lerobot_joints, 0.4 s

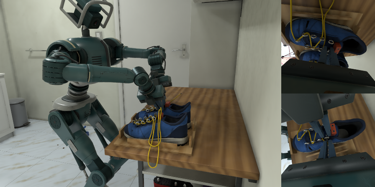R joints 89 54 -99 101 -72 47 -56, 505 -141 113, 20 59 -78, 97 0 25, 4. L joints 87 7 -89 84 76 -69 -14, 501 -102 120, 25 -31 -92, 96 0 26, 10. Torso joints 313. Base. Camera 802 -1015 435, -39 88 -27, 92 40 -3
{"right_j1.pos": 89.3, "right_j2.pos": 54.0, "right_j3.pos": -98.6, "right_j4.pos": 101.3, "right_j5.pos": -72.3, "right_j6.pos": 47.0, "right_j7.pos": -56.4, "right_grip.pos": 4, "left_j1.pos": 86.6, "left_j2.pos": 7.3, "left_j3.pos": -88.8, "left_j4.pos": 83.9, "left_j5.pos": 76.0, "left_j6.pos": -69.4, "left_j7.pos": -14.0, "left_grip.pos": 9, "t1.pos": 313.2, "forward.pos": 0.0, "left.pos": 0.0, "turn_left.pos": 0.0}

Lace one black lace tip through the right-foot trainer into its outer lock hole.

{"right_j1.pos": 89.5, "right_j2.pos": 53.4, "right_j3.pos": -98.6, "right_j4.pos": 101.6, "right_j5.pos": -72.8, "right_j6.pos": 46.8, "right_j7.pos": -55.3, "right_grip.pos": 0, "left_j1.pos": 86.5, "left_j2.pos": 7.4, "left_j3.pos": -88.9, "left_j4.pos": 83.9, "left_j5.pos": 75.9, "left_j6.pos": -69.3, "left_j7.pos": -14.0, "left_grip.pos": 9, "t1.pos": 313.1, "forward.pos": 0.0, "left.pos": -0.1, "turn_left.pos": 0.0}
